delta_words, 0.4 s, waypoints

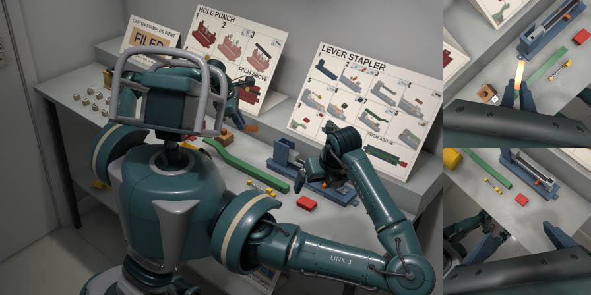R 251 780 943, -7 91 41, 98 -2 21, 105. L 66 811 1278, 41 90 13, -11 19 -98, 12. Base. Camera 966, 0 58 82, 100 -1 0

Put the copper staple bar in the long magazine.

R right 0 tipaway 0 L right 132 up 12 near 70 tipaway 3 cw 18 close 12 B500500500
